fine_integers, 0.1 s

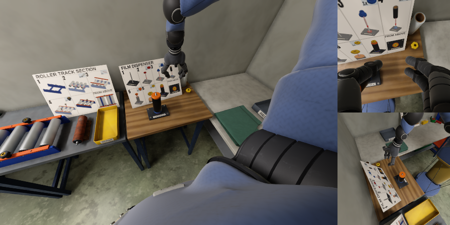R 692 -359 242, 31 -19 -93, -34 -94 8, 54, tips 0 -39 177, 15 37 178, -15 38 178. Camera 125 -40 625, 59 -29 -75, -44 -90 0
69170,-35946,24185,29185,-4882,5162,5357,0,-3857,17681,1517,3704,17793,-1517,3797,17827

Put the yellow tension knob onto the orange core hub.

70914,-41037,23674,29862,-3529,4418,5350,0,-3921,17731,1517,3683,17786,-1517,3820,17823
